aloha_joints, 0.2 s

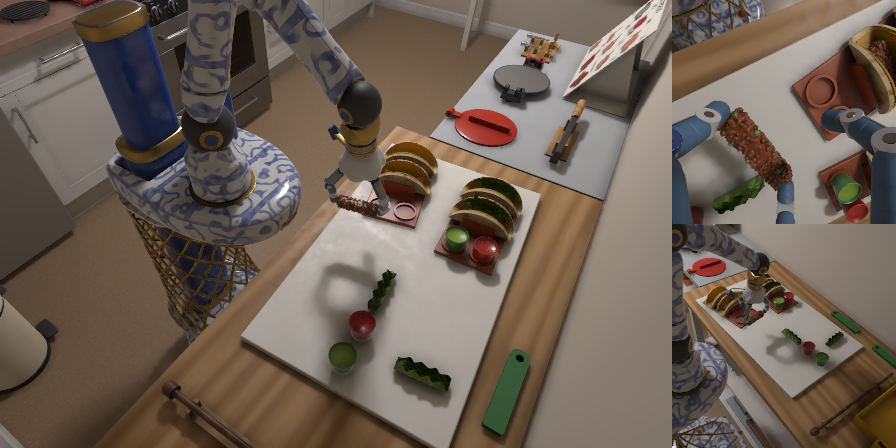R joints -51 9 -47 123 23 54 -49, 397 92 136, -3 20 -98, 77 62 10, 94, tips 0 -61 146, 40 23 146, -48 30 146. Torso joints 529. Base. Camera 715 -507 785, -36 56 -74, 84 55 1
[-0.892, 0.160, -0.829, 2.145, 0.395, 0.943, -0.862, 0.66, 0.000, -0.061, 0.146, 0.040, 0.023, 0.146, -0.048, 0.030, 0.146, 0.529, 0.000, 0.000, 0.000]

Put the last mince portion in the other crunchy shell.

[-0.988, 0.186, -0.769, 2.119, 0.428, 0.914, -0.740, 0.55, 0.000, -0.059, 0.147, 0.039, 0.023, 0.146, -0.045, 0.026, 0.146, 0.529, 0.000, 0.000, 0.000]
